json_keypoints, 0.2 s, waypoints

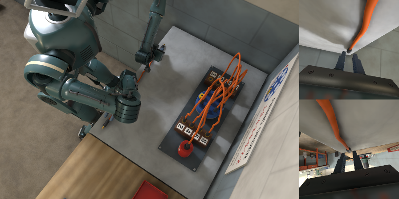R 236 -215 33, -28 -76 -58, 94 -34 -1, 22. L 389 222 34, 26 76 -59, -94 33 0, 22. Base. Camera 481 -600 1139, -6 42 -90, 98 21 3
{"right": {"points": [269.5, -123.5, 102.7, 216.0, -208.1, 33.1, 256.0, -222.4, 32.8]}, "left": {"points": [357.4, 130.4, 104.3, 369.1, 228.9, 33.6, 409.1, 215.0, 33.5]}, "base": [0.0, 0.0, 0.000]}

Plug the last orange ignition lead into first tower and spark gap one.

{"right": {"points": [265.0, -138.1, 91.8, 211.6, -222.7, 22.2, 251.6, -237.0, 21.8]}, "left": {"points": [362.5, 144.5, 93.4, 374.2, 242.9, 22.6, 414.2, 228.9, 22.5]}, "base": [0.1, 0.1, 0.000]}
